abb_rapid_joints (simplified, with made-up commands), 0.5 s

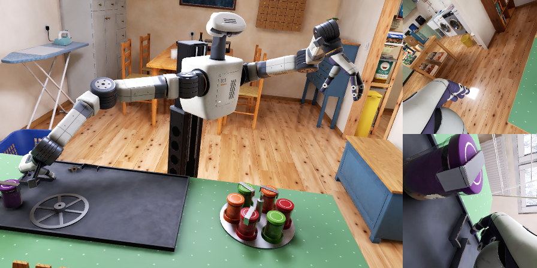R joints 95 118 -118 56 59 -96 74, -99 -793 37, -34 46 -82, -81 -59 0, 53, tips 15 0 125, 15 93 125, 6 43 74, -10 40 66, -21 39 59. L joints 110 6 -71 65 68 -98 54, 629 -19 414, 0 0 -100, -100 0 0, 96, tips 15 12 123, 21 -106 124, 4 -106 125, -13 -107 122, -28 -104 102. Torso joints 614. Base. Camera 920 -1146 684, -57 71 -42, 75 65 9
T_ROB_R: MoveAbsJ [94.6,117.9,-117.6,56.0,59.4,-95.9,74.4], v10, fine, tool0;
T_ROB_R: g_MoveTo 53.0;
T_ROB_R: Set_thumb [15.2,0.4,124.6];
T_ROB_R: Set_index [15.3,93.3,125.5];
T_ROB_R: Set_middle [6.1,43.4,73.9];
T_ROB_R: Set_ring [-9.8,40.4,66.2];
T_ROB_R: Set_little [-21.1,38.7,59.4];
T_ROB_L: MoveAbsJ [110.4,6.2,-70.8,64.8,67.6,-97.9,54.3], v10, fine, tool0;
T_ROB_L: g_MoveTo 96.0;
T_ROB_L: Set_thumb [15.1,12.0,123.1];
T_ROB_L: Set_index [21.1,-105.7,124.2];
T_ROB_L: Set_middle [4.0,-106.2,125.3];
T_ROB_L: Set_ring [-12.5,-106.9,121.5];
T_ROB_L: Set_little [-28.1,-104.4,102.2];
Set_torso [614.3];
Set_base [0.0,0.0,0.0];

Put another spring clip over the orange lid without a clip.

T_ROB_R: MoveAbsJ [96.1,119.5,-120.6,57.8,59.8,-94.3,76.2], v50, fine, tool0;
T_ROB_R: g_MoveTo 43.3;
T_ROB_R: Set_thumb [14.7,8.5,124.6];
T_ROB_R: Set_index [15.0,84.7,125.4];
T_ROB_R: Set_middle [6.2,43.6,73.6];
T_ROB_R: Set_ring [-9.9,40.6,66.0];
T_ROB_R: Set_little [-20.8,38.6,59.4];
T_ROB_L: MoveAbsJ [110.5,6.1,-70.8,64.8,67.6,-98.0,54.4], v10, fine, tool0;
